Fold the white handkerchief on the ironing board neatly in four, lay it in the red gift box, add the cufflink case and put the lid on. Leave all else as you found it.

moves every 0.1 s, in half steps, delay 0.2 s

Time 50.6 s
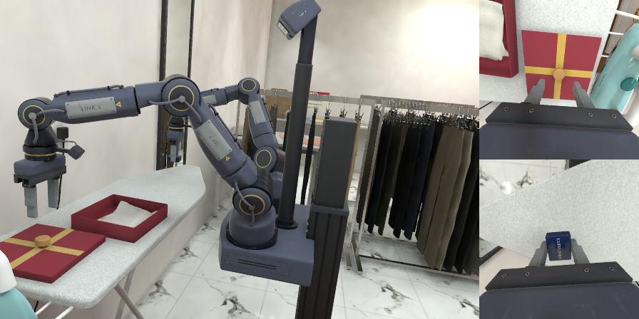C513 R438599619500600501495501400045e512518630 L392593444500600500481500402056e467518464

R489500392500506500500
R489498392500506500500
R491498391498506500500
R489500392498506500500
R489500394500506500500e448514458
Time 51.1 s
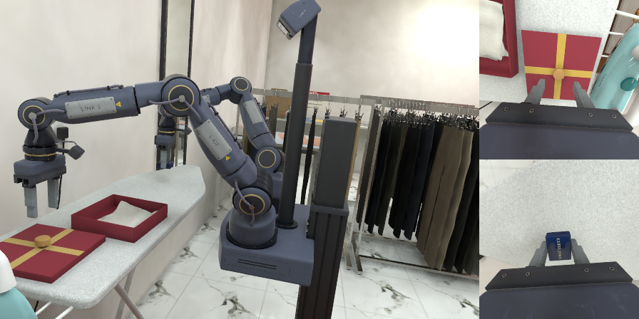C513 R434599587501600501489501401045e499519620 L392593444500600500481500402056e467518464

R488498390500506500500e447516452
R489498392498506502500e449514446
R489498392498506502500e452514439
R490500396500506500500e453516435
R489498394500506500500e454520428
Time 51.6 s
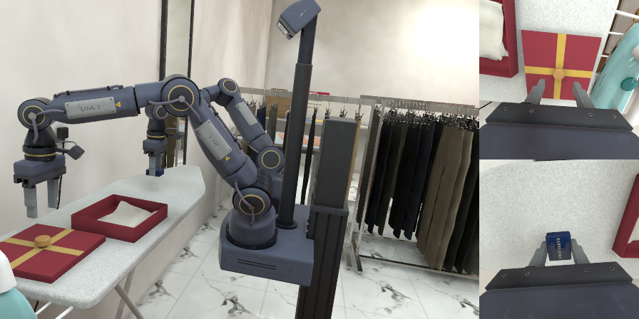C513 R430599558500600500483500401045e486522607 L392593444500600500481500402056e467518464

R491498391498506500500
R491498393498506502500
R489498394500506502500
R488498390500506500500
R489500392498506500500
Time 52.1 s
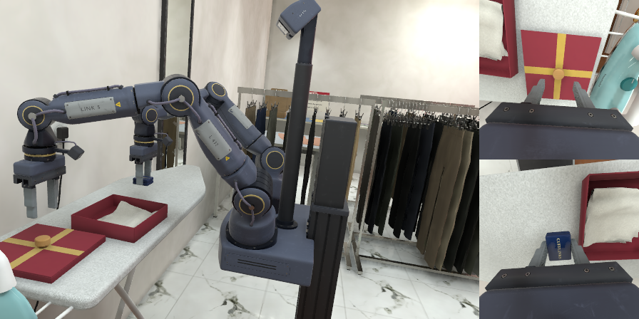C513 R427599529500600500477500403045e476527585 L392593444500600500481500402056e467518464

R490502398e480540410
R490512400e482550406
R491528410e487554411 L502498502
R495554442e486548444
R499574476
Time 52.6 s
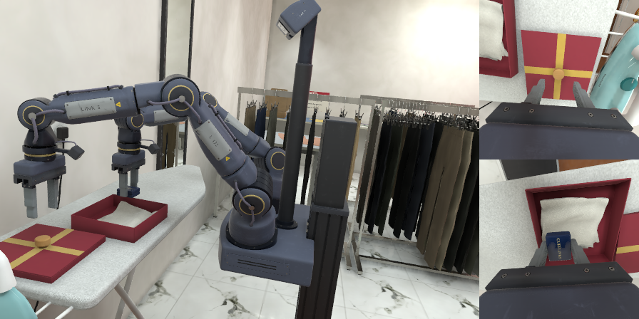C513 R423601501501600500474500403045e471539561 L392593443500600500481500402056e467518464

R502570498
R503548503
R505524503500500500500
R502506502
hold
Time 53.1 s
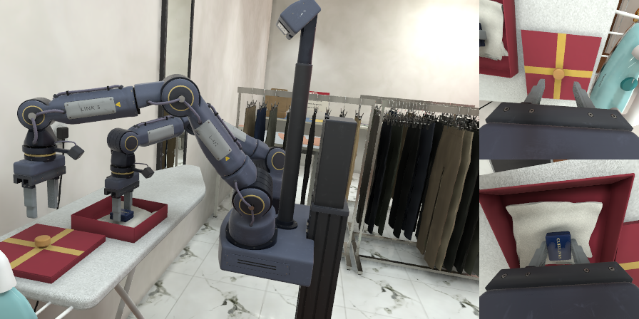C513 R423616495500600500474500403045e468544558 L392593444500600500481500402056e467518464

R502498502
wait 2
R503498503
hold
R503498503
hold
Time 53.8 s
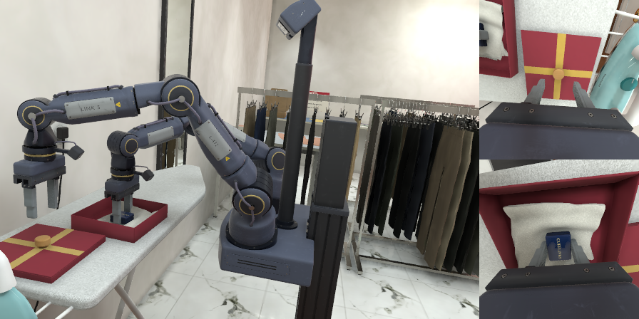C513 R423617495500600500474500403045e468545558 L392593443500600500481500402056e467518464

hold
R502498502500500500518
hold
hold
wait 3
R502494502
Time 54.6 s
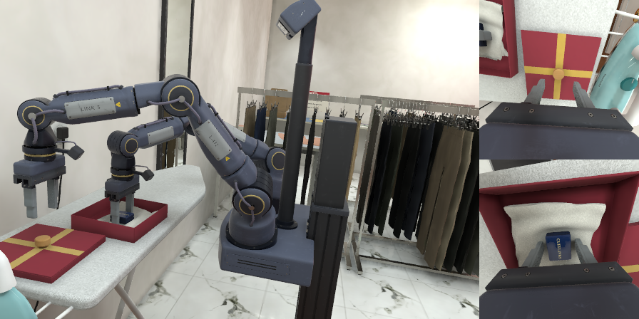C513 R423617496500600500474500403063e468545558 L392593443500600500481500402056e467518464

R502474502
R502448502
R503422503
R506408507
R513404520
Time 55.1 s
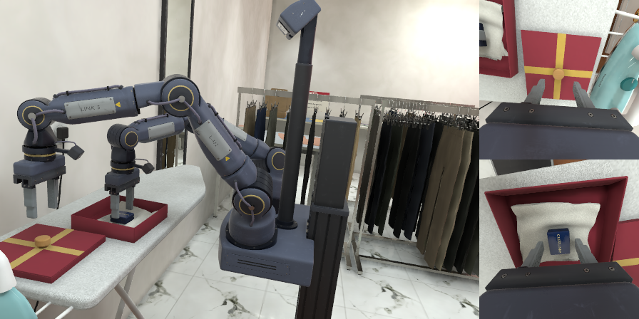C513 R423608496500600500474500403063e470541558 L392593443500600500481500402056e467518464

R518410537
R529426559e517450560
R537444576e520448582
R541460585500502500500e527450588
R544468589
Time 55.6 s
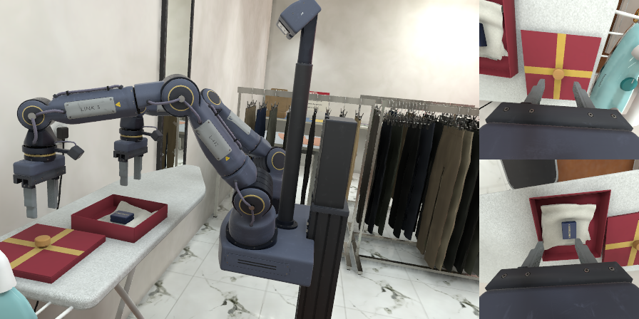C513 R427588505500600500474500403063e474531565 L392593443500600500481500402056e467518464

R546472588
R544472591
R544472591
R544474589
R543474587e556474568
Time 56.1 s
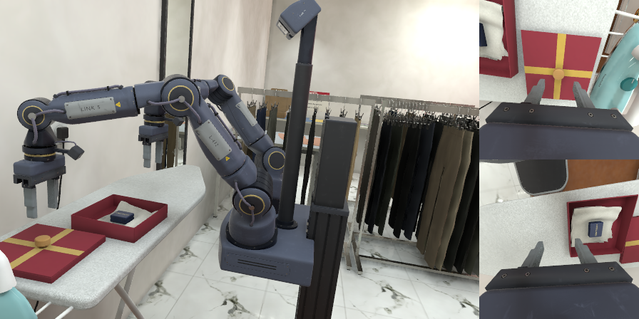C513 R438580528500600500474500404063e485518588 L392593443500600500481500402056e467518464

R540476579e554480558
R532480565e548484543
R525484548500502500500e537488529
R517490529
R509496514
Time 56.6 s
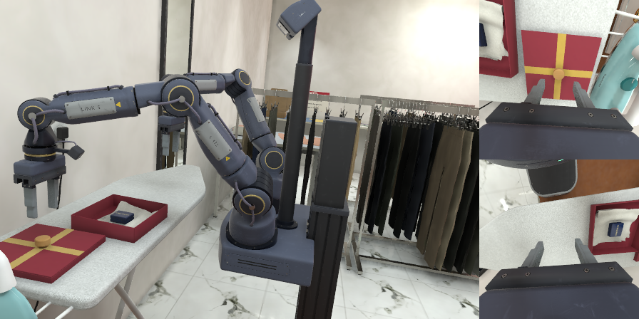C513 R448574548500600500473500404063e500511605 L392593444500600500481500402056e467519464

R503498505
hold
hold
hold
hold
L500518502
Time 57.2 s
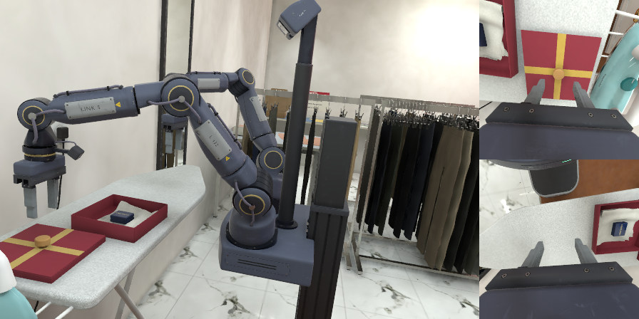C513 R449573551500600500473500404063e504510607 L392593444500600500481500402056e467518464

L498540502
L497556503
L497560503
L498562502
L500556502
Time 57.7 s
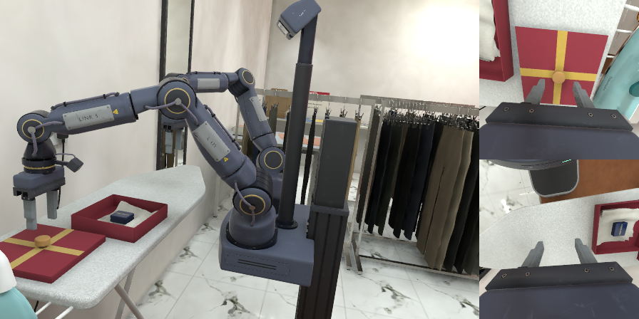C513 R449573551500600500473500404063e504510607 L391604444500600500481500402056e464521463

L502546502
L502532502
L502514502
hold
hold
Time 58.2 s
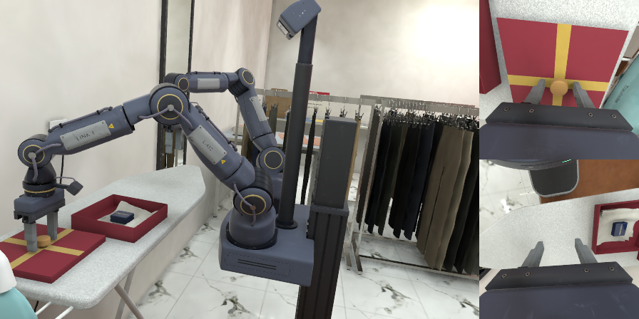C513 R449573551500600500473500404063e504510607 L391615444500600500481500402056e460524463

L502498502500500500467
hold
hold
hold
hold
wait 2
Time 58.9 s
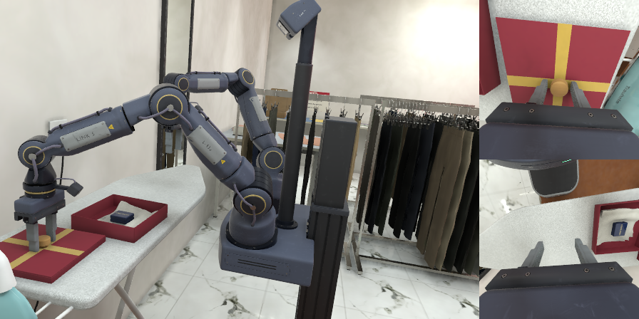C513 R449573551500600500473500404063e504510607 L391615444500600500481500402033e460524463

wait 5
L502496502
hold
hold
hold
L502470502
L503442503
L509418512
L518416527
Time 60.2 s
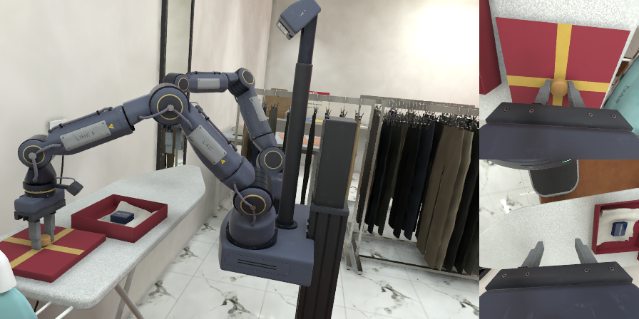C513 R449573550500600500473500404063e504510607 L391611444500600500481500402032e462522463

L534438554
L550472577500502500500e549456526
L558490590500504500500
L559494592500506500500
L559498594500506500500
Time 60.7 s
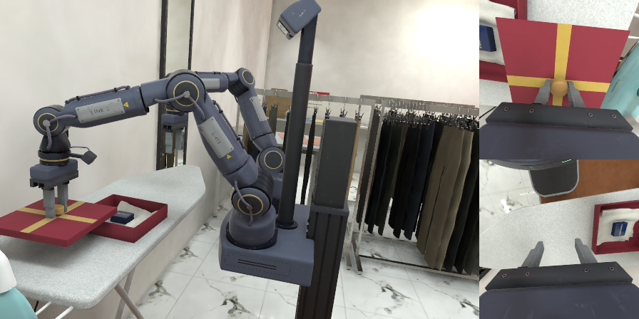C513 R449573550500600500473500404063e504510607 L397597454500600500481500402032e471514467

L556498590500506500500
L559498592
L558498590502504498500
L556500586502504498500
L548506578502504500500
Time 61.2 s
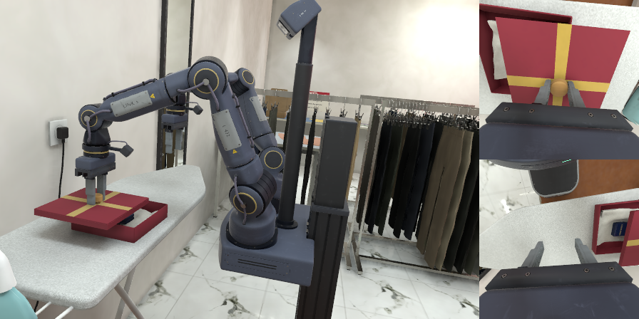C513 R449573551500600500473500404063e504510607 L414597481500600500476499403032e486505471

L534516554
L521524532
L511520514
L505510505500500500500
hold
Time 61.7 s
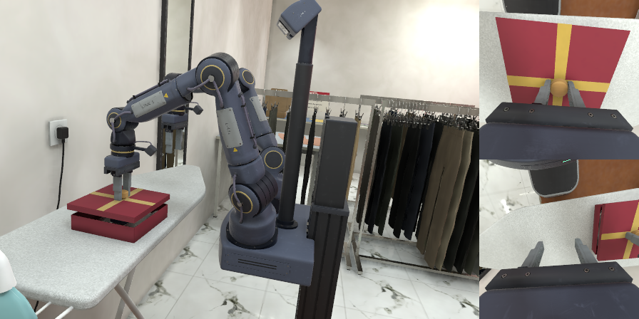C513 R449573551500600500473500404063e504510607 L423601495500600500474500403032e488504473

hold
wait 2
L500500500
L500504498
L500512498
L502520500
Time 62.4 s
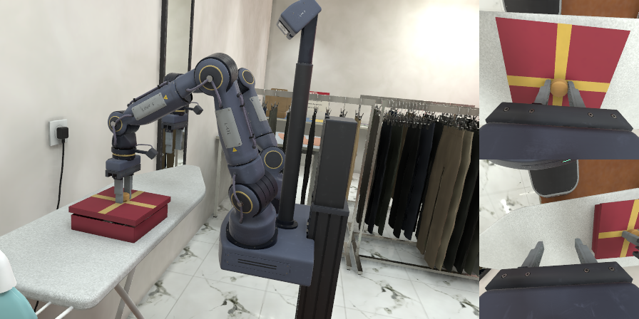C513 R449573551500600500473500404063e504510607 L423602495500600500474500403032e488504473

L502524500
L502522500
L502512500
hold
hold
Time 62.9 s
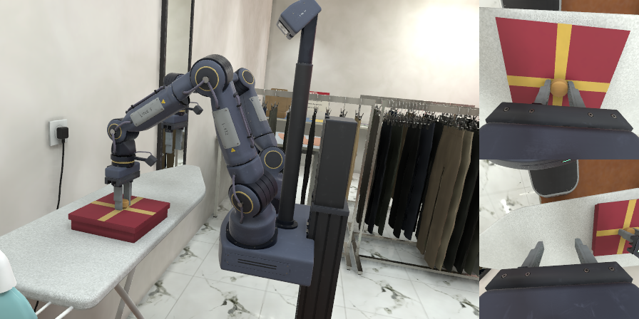C513 R449573551500600500473500404063e504510607 L423607495500600500474500403033e485505474

L502502502500500500525
hold
hold
hold
hold
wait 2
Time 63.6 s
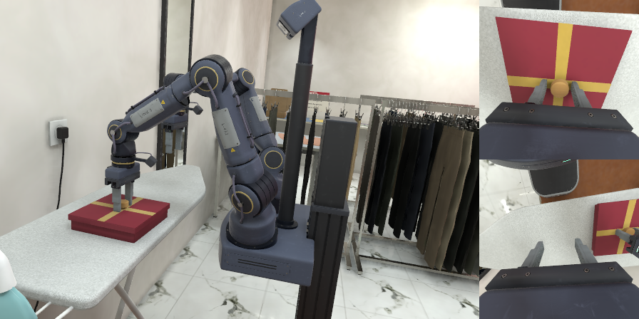C513 R449573551500600500473500404063e504510607 L423608495500600500474500403056e485505474

hold
L502484500
L502458500
L507428494
L515410482
L529412465
L545426443
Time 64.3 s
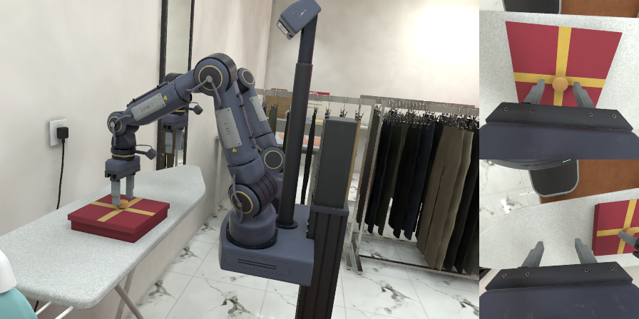C513 R449573551500600500473500404063e504510607 L424597494500600500474500403057e492503470

L556446426
L562458419
L563464421
L562466419
L556470428
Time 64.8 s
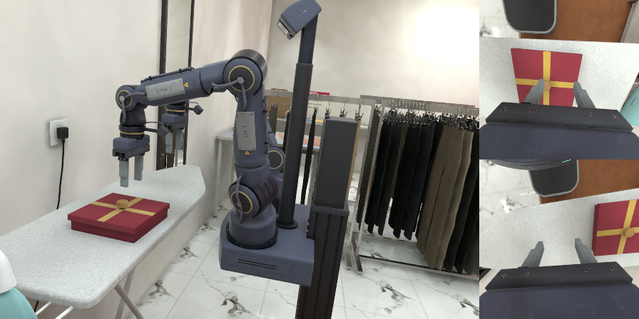C513 R449573551500600500473500404063e504510607 L435582480500600501474501403057e507502459

L547474443
L531484463
L515492484
hold
hold
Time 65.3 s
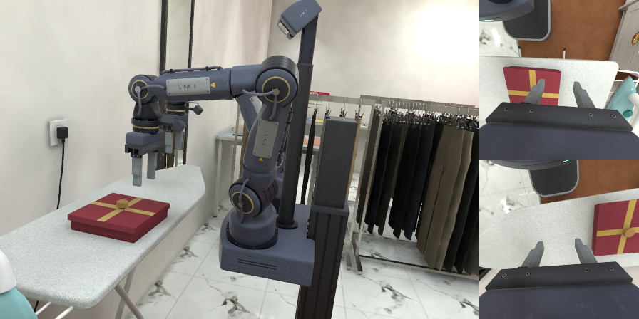C513 R449573551500600500473500404063e503510607 L447575462500600501474501403057e524505449

hold
hold
hold
hold
hold
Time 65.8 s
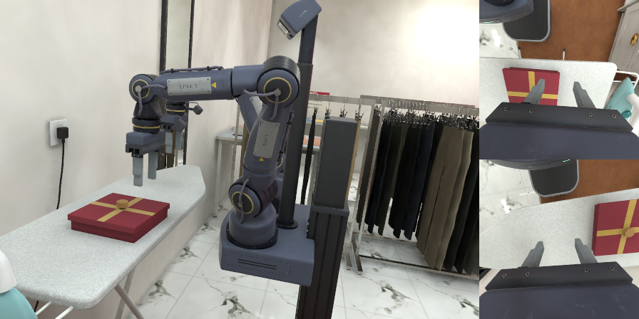C513 R449573551500600500473500404063e503510607 L448575462500600500474500403057e524505449

hold
hold
hold
hold
hold
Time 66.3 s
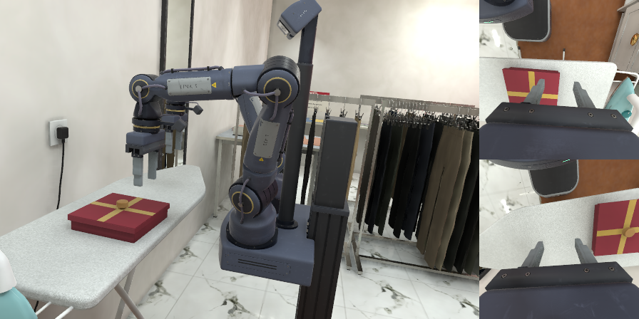C513 R449573551500600500473500404063e503510607 L448575462500600500474500403057e524505449

done
